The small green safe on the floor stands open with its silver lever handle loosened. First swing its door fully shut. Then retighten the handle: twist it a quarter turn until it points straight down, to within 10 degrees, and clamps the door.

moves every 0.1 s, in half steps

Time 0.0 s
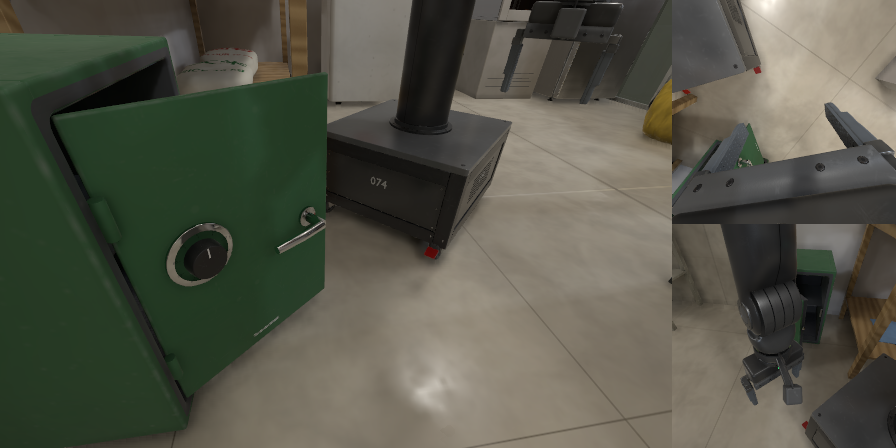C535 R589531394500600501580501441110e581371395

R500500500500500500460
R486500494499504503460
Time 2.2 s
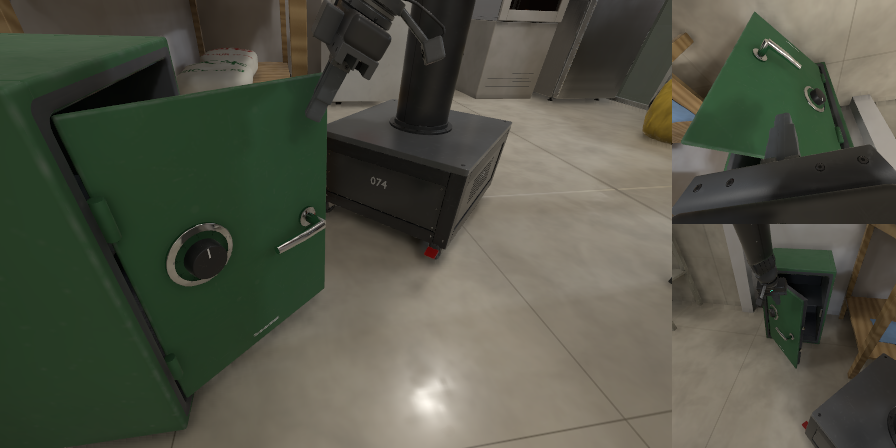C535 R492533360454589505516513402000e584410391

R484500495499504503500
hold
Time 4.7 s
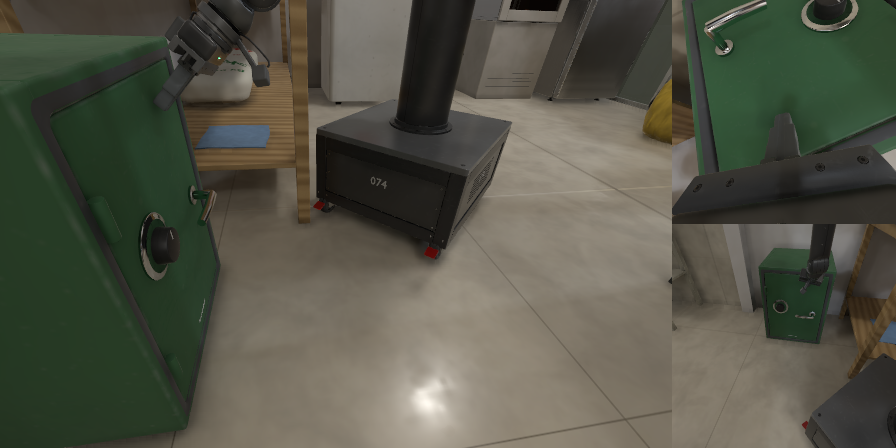C535 R432537381434571475515480403000e503400407

hold
hold
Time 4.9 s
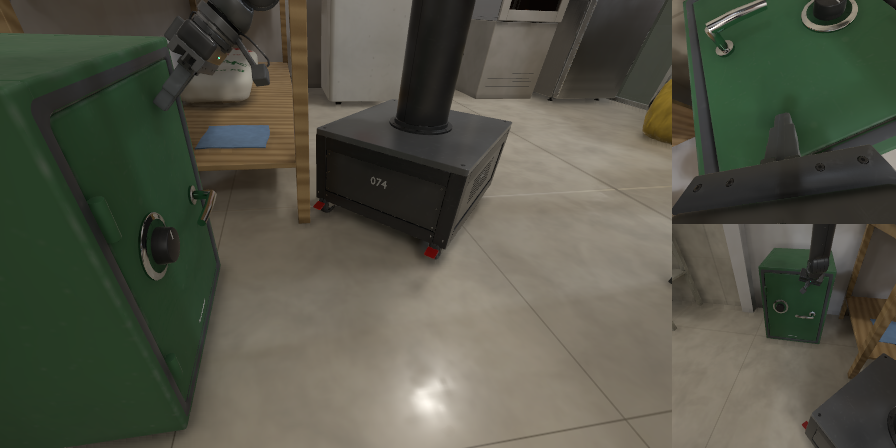C535 R432537381435572475515480403000e503400407

R506512499500500500500
R527526499503500496500
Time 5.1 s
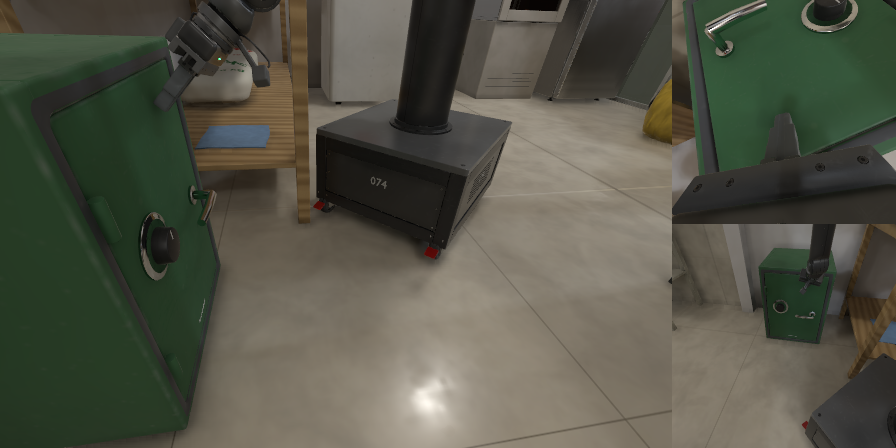C535 R433538380435572475515480403000e503400407

R552558500506498490500
R562578497507498487500
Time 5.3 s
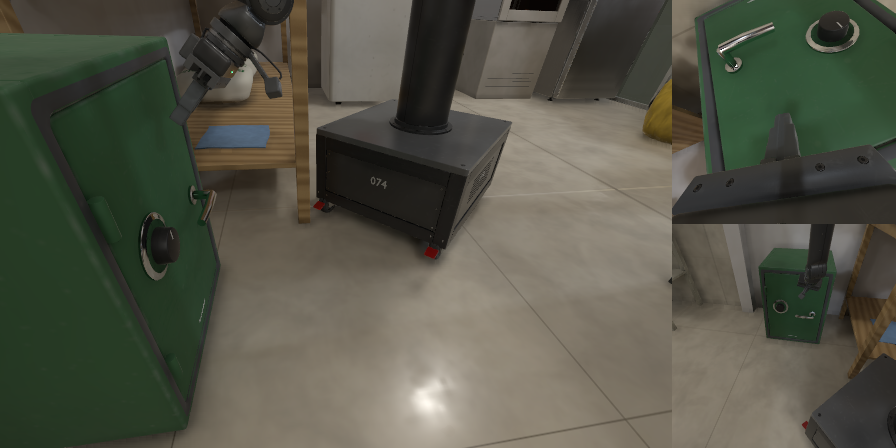C535 R439545380438575476515482403000e505403406

R555598493507498487500
R543606491508498485500
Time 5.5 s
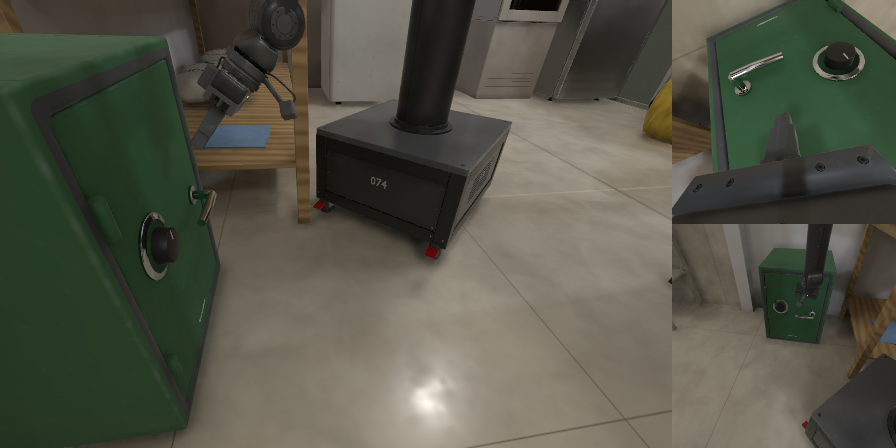C535 R444556379442578478515484402000e507411405

R527608490508498485500
R513602491507496487500
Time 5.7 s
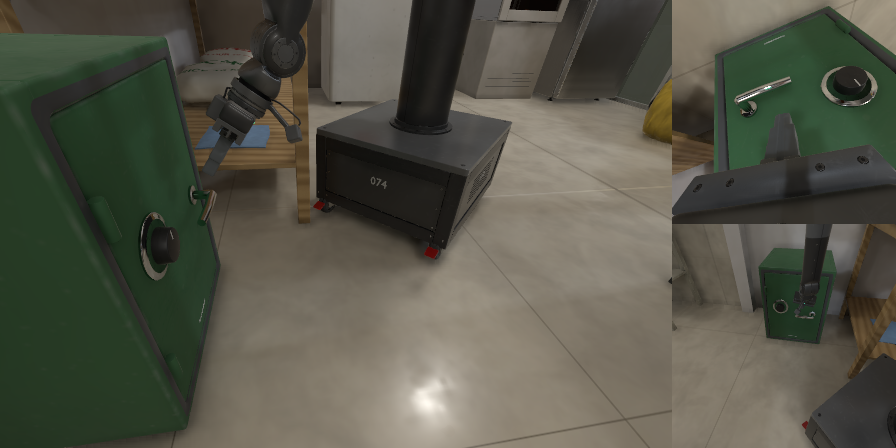C535 R447567378446582480515486402000e509421406

R501580493506498490500
R494554497505498493500
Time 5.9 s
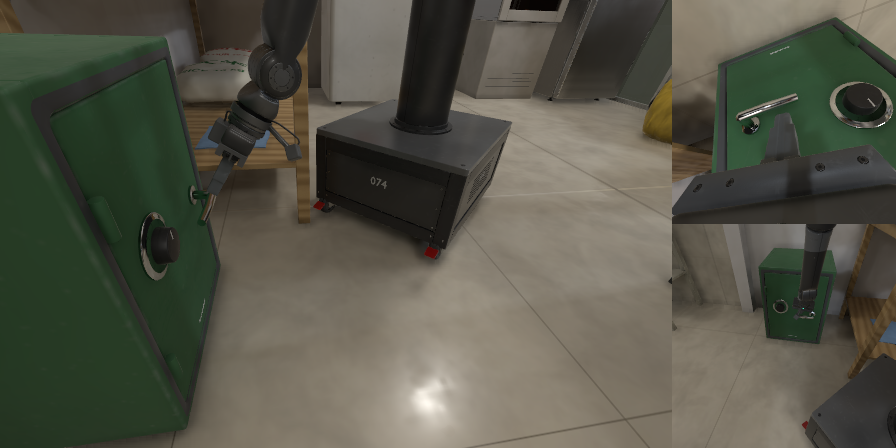C535 R447575378449584481515487402000e511430407

R494526497
R497510499
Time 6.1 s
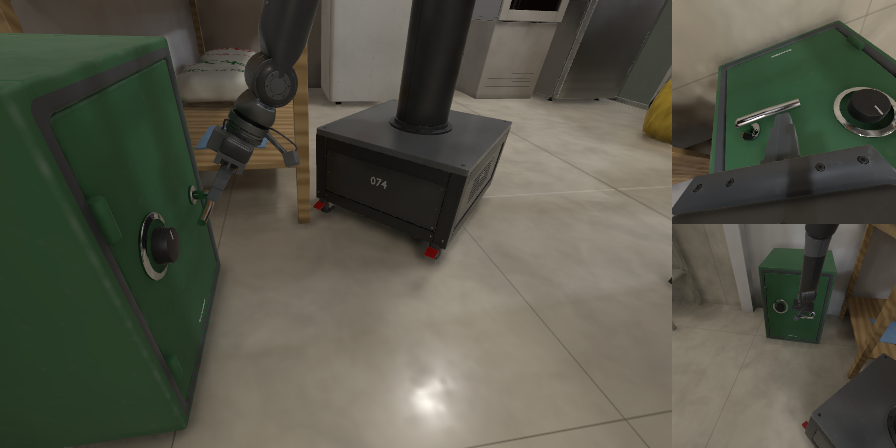C535 R446577378450585482515488402000e512435408

hold
hold
R493514499
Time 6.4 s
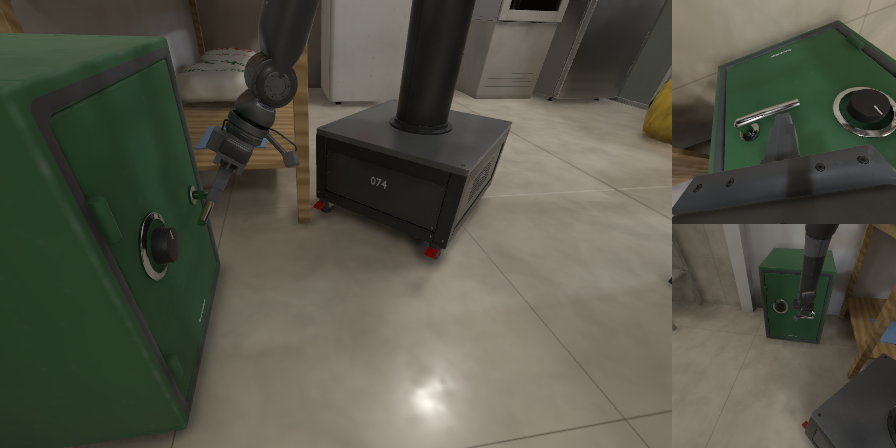C535 R446577378450585481515488402000e512435408

R484530500
R482538500
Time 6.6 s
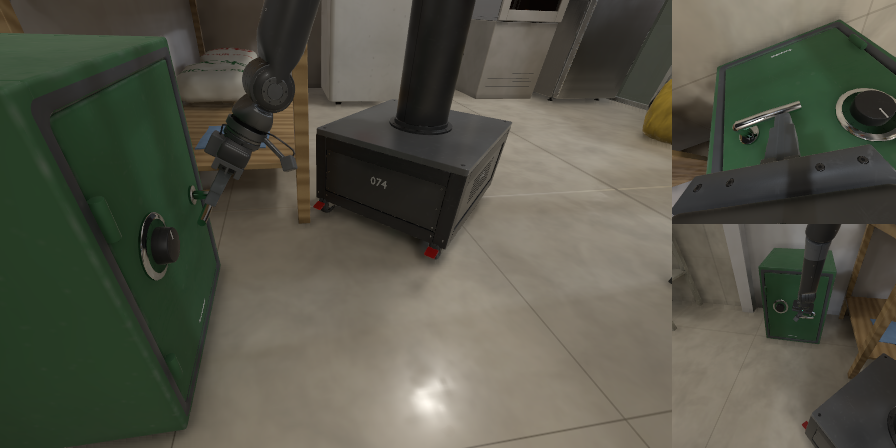C535 R445580377450585482515488402000e513439409

R483534498
R486532499
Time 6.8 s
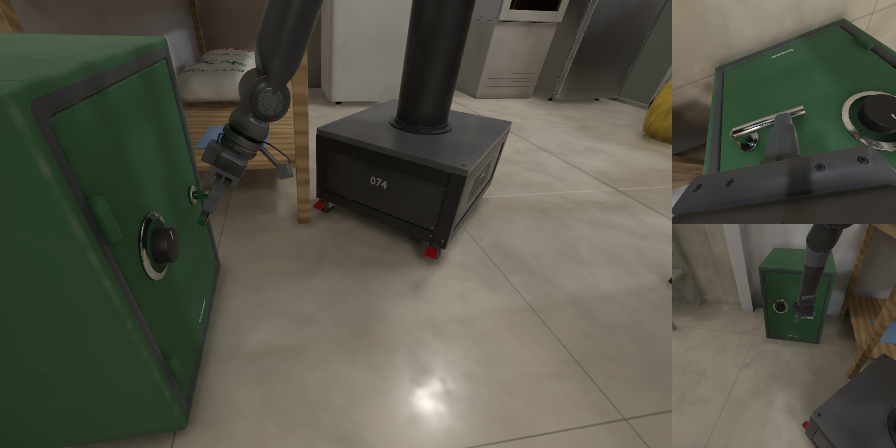C535 R443583377450585481516488402000e514444411

R488538502
R485546506
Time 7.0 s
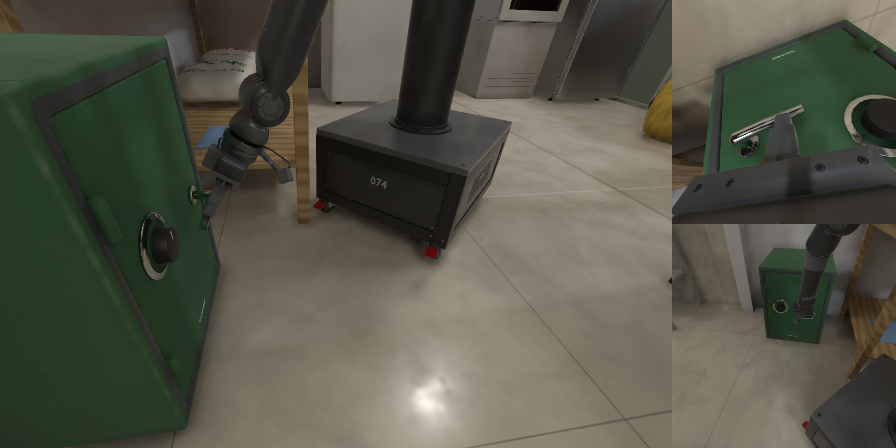C535 R443586377451585482515488402000e516448412

R484548513
R484542520
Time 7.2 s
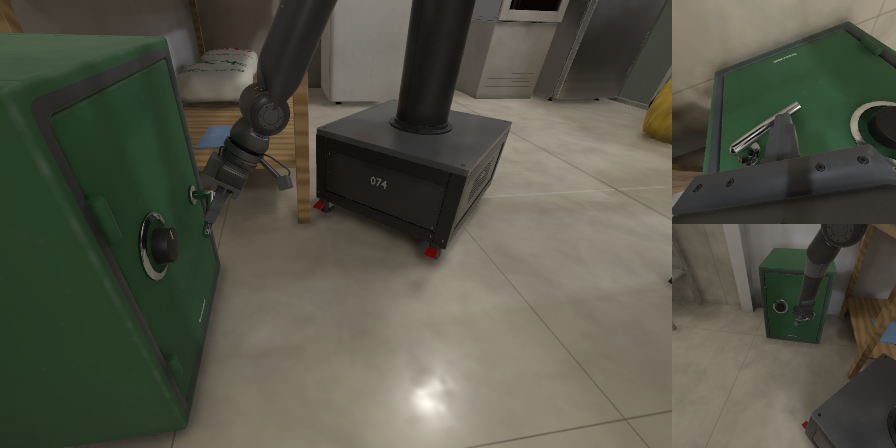C535 R443589377451585481516487402000e517453414

R484538525e482542539
R481536533e463530545
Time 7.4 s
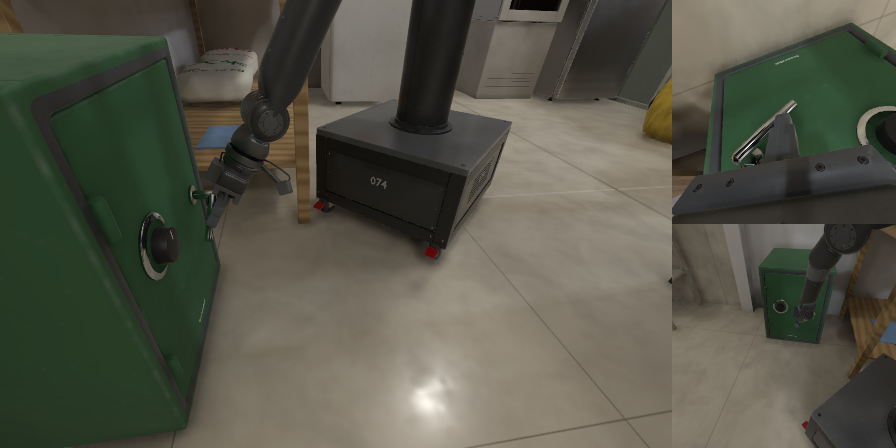C535 R443592378451585480516487402000e516456417

R480536543e454524550
R481534553e450520551
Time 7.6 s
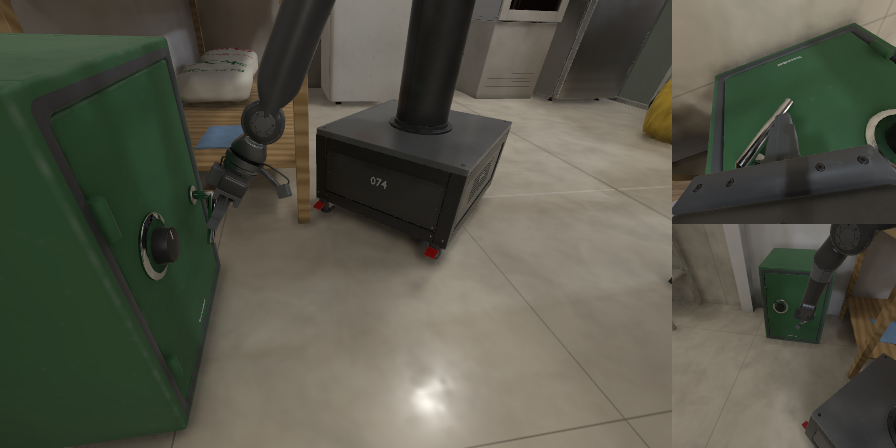C535 R442595380451585480516486402000e511457421

R479528563e454510545
R479520568
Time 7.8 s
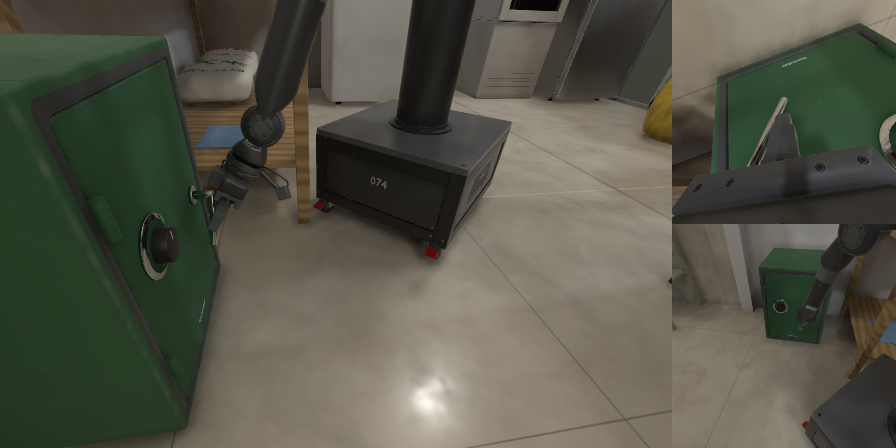C535 R441598383452585479517485403000e507459426

R482510568
R482500564
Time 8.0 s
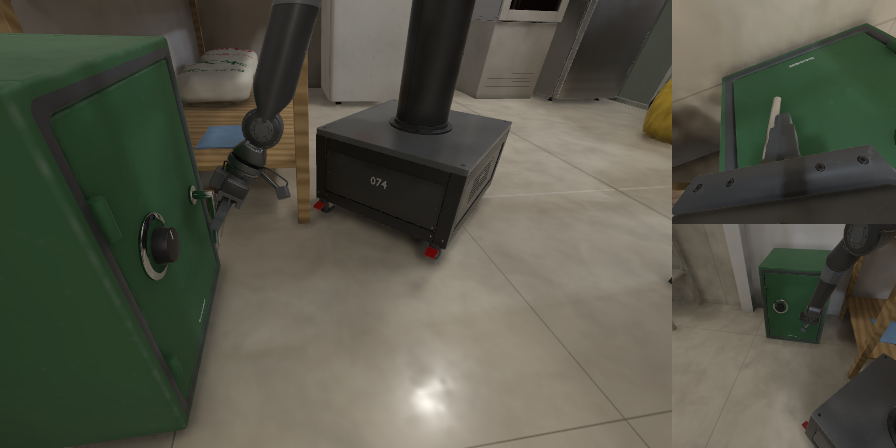C535 R441600387452585478517485403000e503460429

R483494561
R485492553
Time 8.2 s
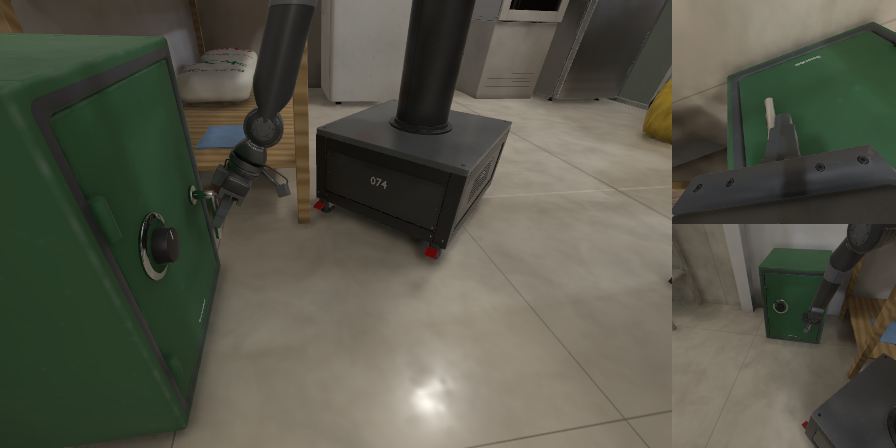C535 R440600391452585479517485403000e501459430

R487490539
R488490533504504503500
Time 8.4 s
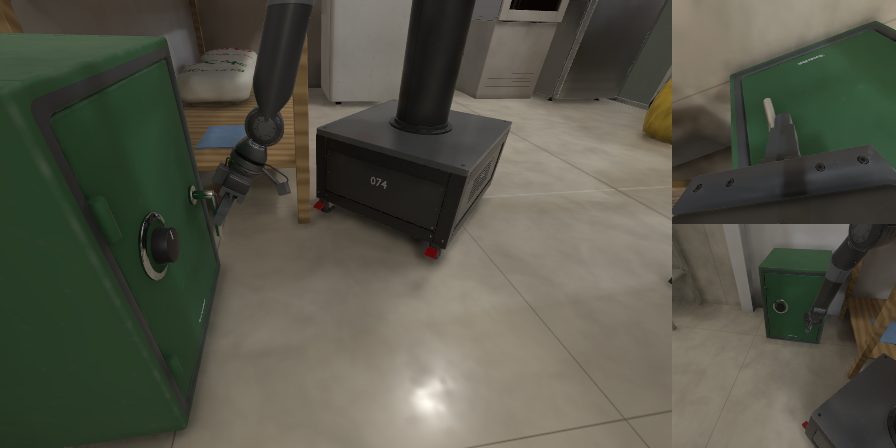C535 R440600392452585478517485403000e500458431

R487492532
hold
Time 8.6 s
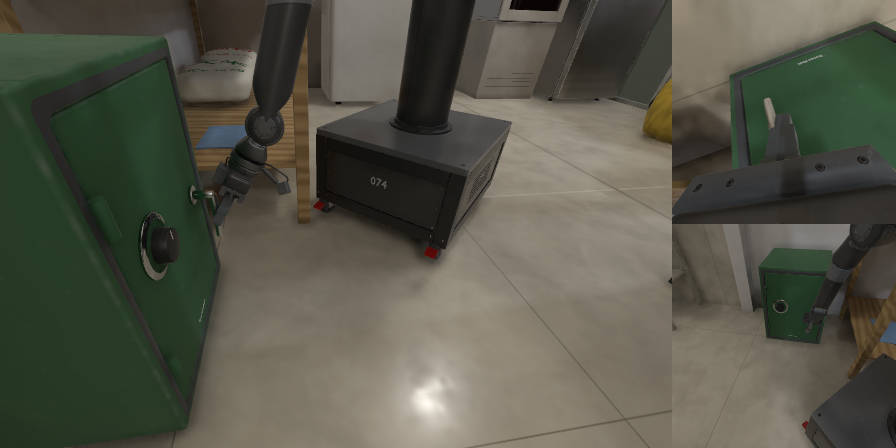C535 R440600392452585478518485403000e499458431

hold
R492494515
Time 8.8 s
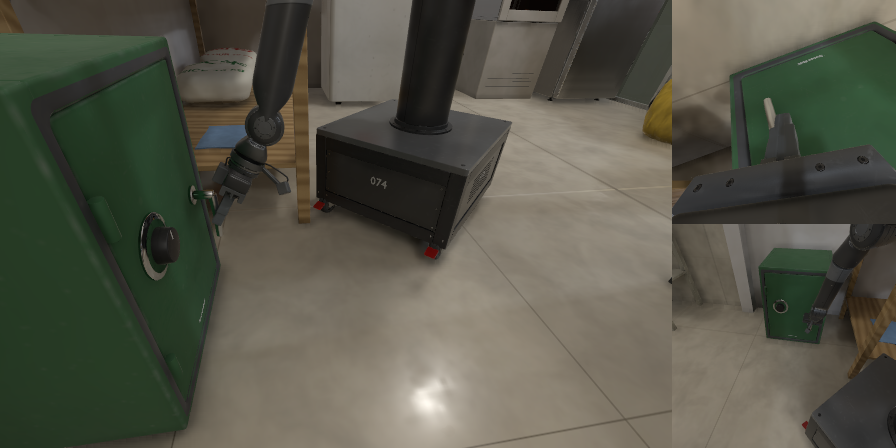C535 R440600392452585478518485403000e499458431

R498498496e521506484
R507498483505504502540e506504499
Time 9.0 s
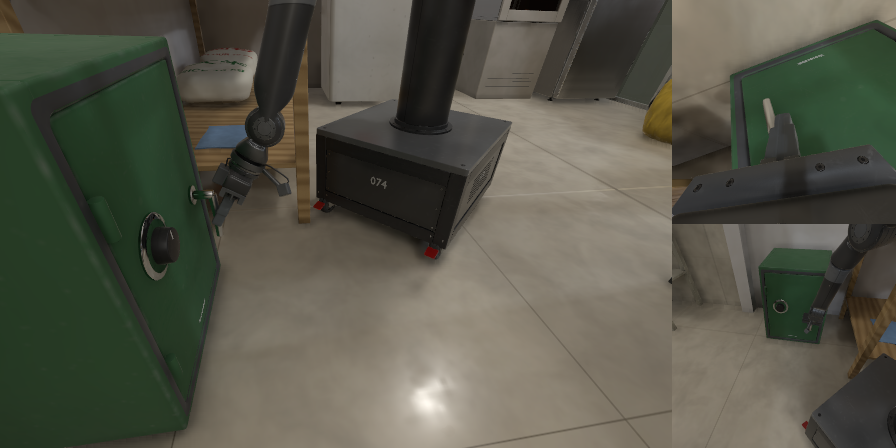C535 R441600391451585480516486402000e501458430

R534486484504502503540e484476495
R564470493501502502540e472442481
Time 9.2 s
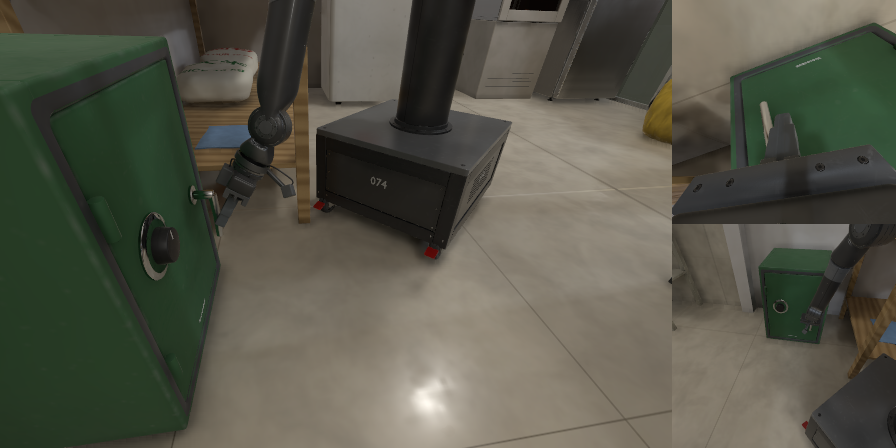C535 R445599389450585481516487402000e499457431

R583450503500500500540e466416470
R581436511500500500540
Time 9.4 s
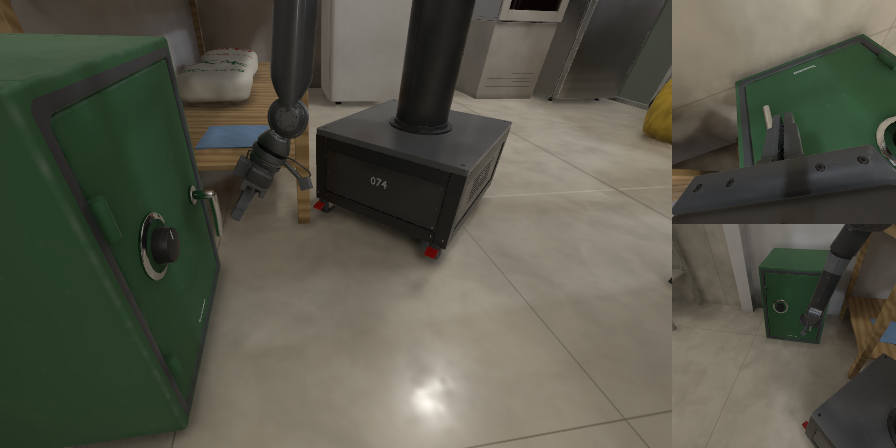C535 R453593390450585481516487402008e496449428

R572428516500500500540
R560428518499500498540
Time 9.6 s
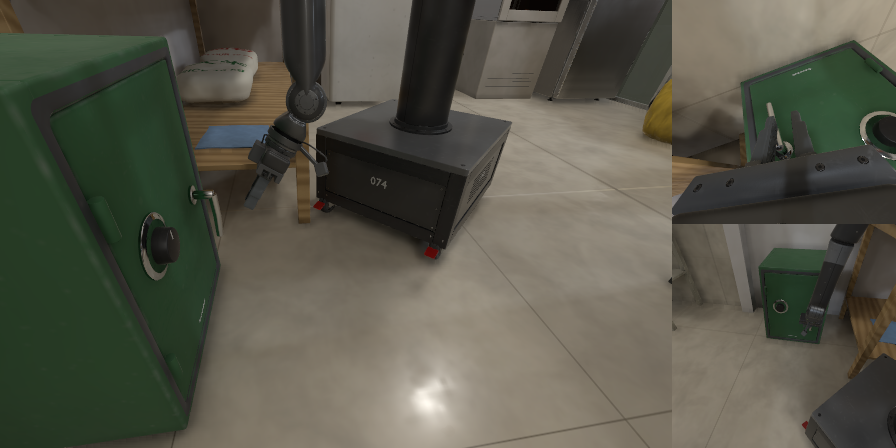C535 R460586392450585481516487402026e493439425

R542440516499500498540
R528458510500500500540
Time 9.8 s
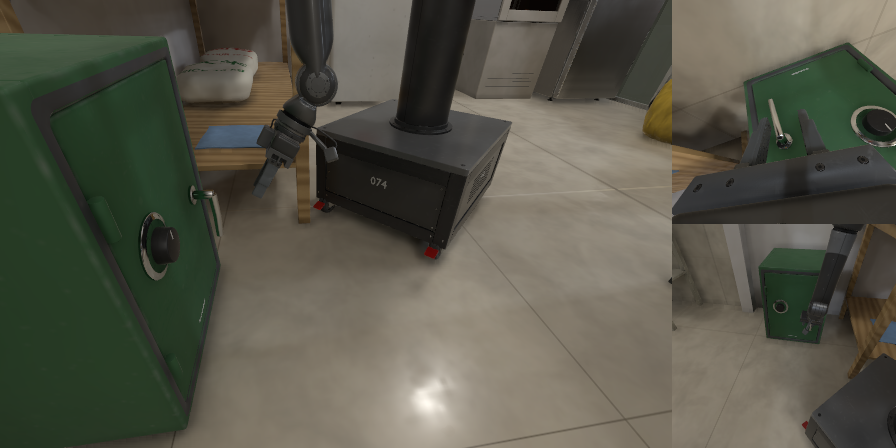C535 R464580394450585481516487402044e490432424

R516478505500500500540
R505492502500500500540
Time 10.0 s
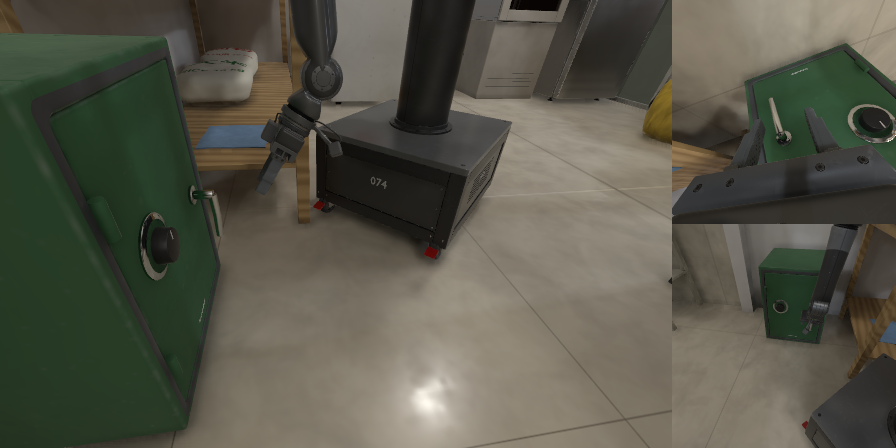C535 R465578394450585481516487402062e490429423

R498498501500500500540
R499500498500500500540
